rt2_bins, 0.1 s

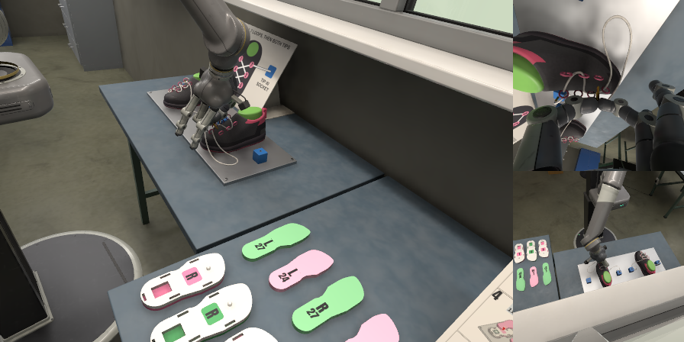R 518 -228 99, 9 33 -94, -98 -16 -15, 0, tips 0 -13 158, 30 95 176, 0 8 161, -30 95 176. Base. Camera 50 -923 532, 56 59 -58, 76 -64 9

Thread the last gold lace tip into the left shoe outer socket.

0 128 128 127 128 128 128 255 128 128 128 128 128 128 128 128 128 128 128 128 128 128 128
